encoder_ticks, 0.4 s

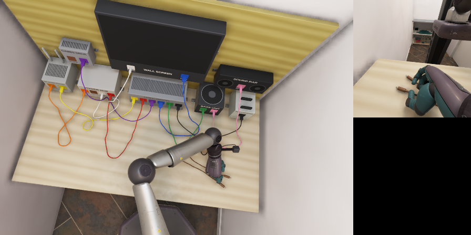R joints -22 86 -73 78 36 88 156, 444 -244 32, -11 -53 -84, -98 21 0, 7, tips 17 31 106, 18 63 108, 7 43 74, -10 40 66, -21 39 59. Torso joints 615. Base. Camera 313 88 1158, 33 -7 -94, 11 -99 11
1802,3028,1217,2936,2457,3044,3827,7,17,31,106,18,63,108,7,43,74,-10,40,66,-21,39,59,615,0,0,2048

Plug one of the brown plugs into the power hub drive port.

1848,3057,1233,2911,2468,3017,3828,6,17,32,106,18,63,108,7,43,74,-10,40,66,-21,39,59,615,0,0,2048
